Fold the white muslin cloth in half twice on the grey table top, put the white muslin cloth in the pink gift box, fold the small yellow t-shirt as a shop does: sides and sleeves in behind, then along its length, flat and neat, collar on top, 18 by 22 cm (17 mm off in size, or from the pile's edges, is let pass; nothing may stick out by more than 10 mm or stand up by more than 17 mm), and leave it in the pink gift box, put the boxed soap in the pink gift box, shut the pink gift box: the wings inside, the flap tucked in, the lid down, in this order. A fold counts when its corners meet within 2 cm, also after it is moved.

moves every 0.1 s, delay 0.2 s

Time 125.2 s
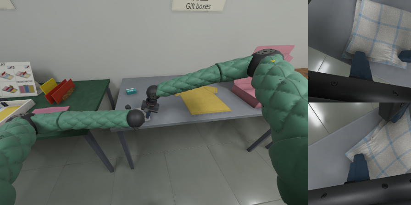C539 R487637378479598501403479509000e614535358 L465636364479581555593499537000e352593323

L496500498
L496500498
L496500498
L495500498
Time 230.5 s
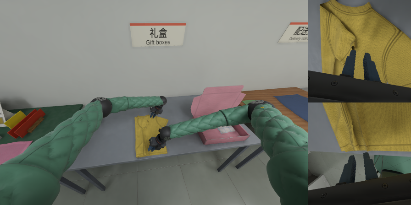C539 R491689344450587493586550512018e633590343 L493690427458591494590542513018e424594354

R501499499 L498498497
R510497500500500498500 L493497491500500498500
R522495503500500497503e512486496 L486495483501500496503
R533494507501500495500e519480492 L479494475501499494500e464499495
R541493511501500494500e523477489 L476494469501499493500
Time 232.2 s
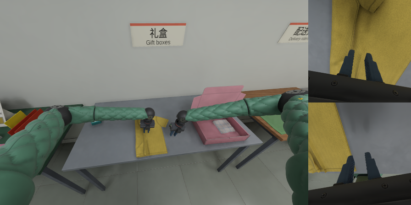C539 R537685376476597496596524514024e651568334 L483686379487599498598513514024e376596339

R507500545501500494500e475500521 L520501465500500497500
R504500545501500494500e473501522 L522502467500500497500
R499502545502500495500e470504523 L525502472
R496505545501500496500e466509524 L529504474500500498500
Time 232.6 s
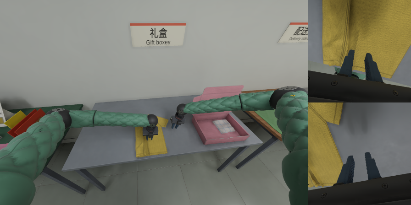C539 R543686397484599497598516514024e642567341 L492687362491600499599509514024e377601337

R492507544501500496500e462511525 L535506478
R489510542501500496500e460514524 L538509480
R485513539501500496500e455518525 L543511484500500499500
R483513535501500496500 L542511489
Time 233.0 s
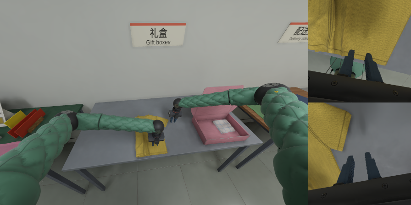C539 R542688414489599498598511514024e634568347 L502689353494600499599507514024e384605339

R484510526502500497500 L533509494
R487506516 L521505497
R493501506501500499500 L510501499
R496499500
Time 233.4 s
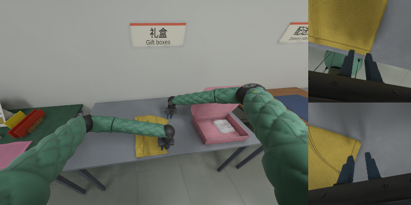C539 R535694429494600499599506514024e617574355 L520694348494600499599506514024e401613341

hold
hold
R500499499
hold
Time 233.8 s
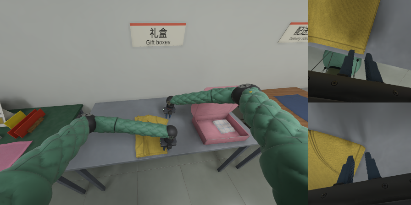C539 R533695430495600499599505514024e616574356 L522695348494600499599506514024e402613342

hold
R500498500 L500499499
hold
L499499499
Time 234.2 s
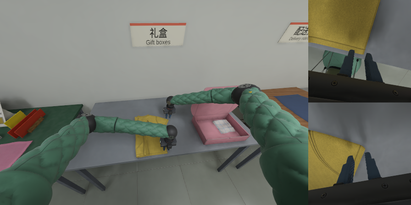C539 R534695430495600499599506514024e616574356 L522695348494600499599506514024e402613342

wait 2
R500504499 L500504499501500499500
R500510498500500499500 L500510499e503505499
R501513498 L500514498e503506498
R501513499 L501513499500500499500e504507498
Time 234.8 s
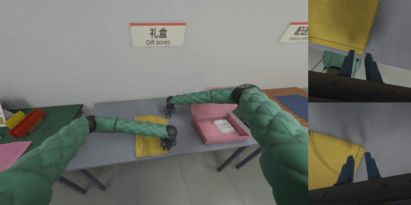C539 R534697431495600499599505514024e616576356 L522696348495600499599505514024e402614341

R501512499501500499500 L500513499
R500512498e485512505 L500512499500500499500
R499506499e487509504 L500507498
R499501499
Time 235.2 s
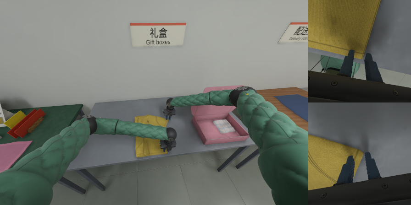C539 R535702430496600499599504514024e614578356 L522702348496600499599504514024e403616341

hold
hold
hold
hold
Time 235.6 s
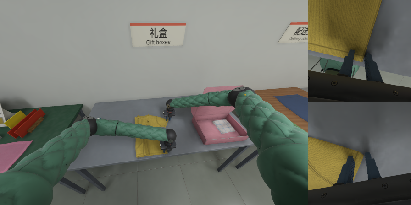C539 R535704430496600500599504514024e613578356 L523704348496600499599504514024e403617340

hold
L499499499
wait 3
R499499499 L499500499
R499500499 L499501499
R499501498 L499501499
R499501499 L499501499
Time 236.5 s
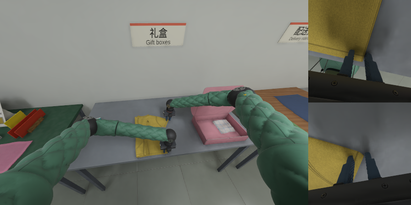C539 R534704430496600499599504514024e613579357 L522705348496600499599504514024e403618340

R499501499
L499501499
hold
hold
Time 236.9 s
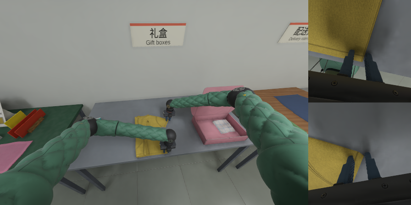C539 R534705431496600499599504514024e613579357 L523705349496600499599504514024e403618340

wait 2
R499501498500500499496 L499501499500500500496
R498501498 L498501499
R497501498500500500496 L497501499501500500500
L497501498501500501496
R498500498500501501496 L496500498
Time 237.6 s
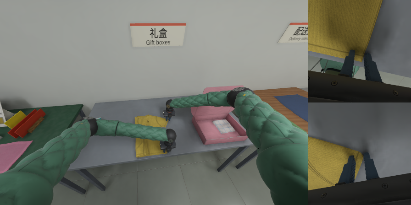C539 R534705431496600499599504514020e612579357 L522705349496600499599504514020e403618340

R497500498 L497501499500500501496
R497501498499500502497 L496501499500500502500
R496500498 L497500498500500503497
R498500498500500503497 L497500498
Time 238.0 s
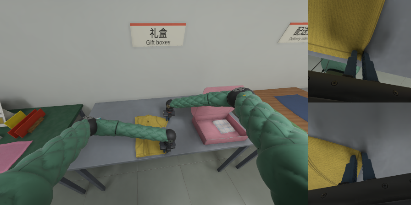C539 R533705431495600499599505514008e613580357 L521705349494600499599506514013e403617341

R497500498 L497501498499500502497
R498500498500500502497 L496500498
R496501498 L497501498500500501497
hold
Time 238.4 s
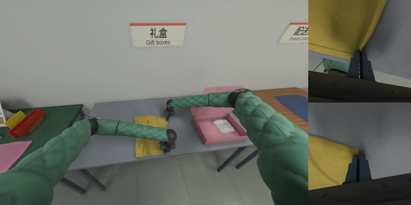C539 R532705430491600499599509514003e614581356 L520705348491600499599509514004e404617341

R498500499500500500506
hold
R499501498
R499501498 L498501498500500500506
